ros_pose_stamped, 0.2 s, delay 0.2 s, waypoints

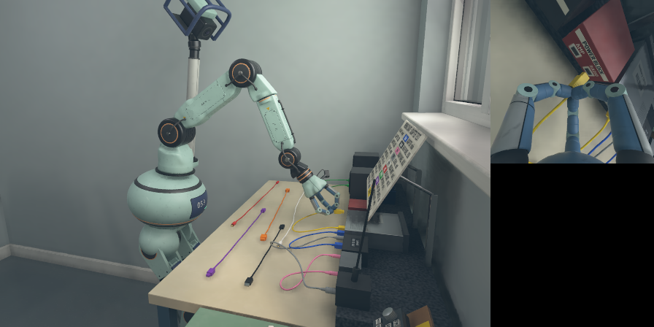R 611 -14 52, 65 -1 -76, 31 -91 27, 1, tips 0 -9 133, 6 3 130, -8 6 133. Base. Camera 692 -1206 487, -32 92 -21, 95 32 -3
pose: {position: {x: 0.6114, y: -0.0142, z: 0.0523}, orientation: {x: 0.919, y: 0.196, z: 0.335, w: 0.078}}
gripper: {position: 0.0007}
thumb: {thumb_x: 0.0000, thumb_y: -0.0091, thumb_z: 0.1329}
index: {index_x: 0.0058, index_y: 0.0031, index_z: 0.1304}
middle: {middle_x: -0.0075, middle_y: 0.0057, middle_z: 0.1332}
base: {forward: 0.0000, left: 0.0000, turn_left: 0.000}

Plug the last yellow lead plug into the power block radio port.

pose: {position: {x: 0.6215, y: -0.0134, z: 0.0510}, orientation: {x: 0.923, y: 0.187, z: 0.326, w: 0.077}}
gripper: {position: 0.0000}
thumb: {thumb_x: 0.0000, thumb_y: -0.0040, thumb_z: 0.1296}
index: {index_x: 0.0020, index_y: 0.0007, index_z: 0.1275}
middle: {middle_x: -0.0006, middle_y: 0.0000, middle_z: 0.1279}
base: {forward: -0.0001, left: 0.0000, turn_left: 0.000}
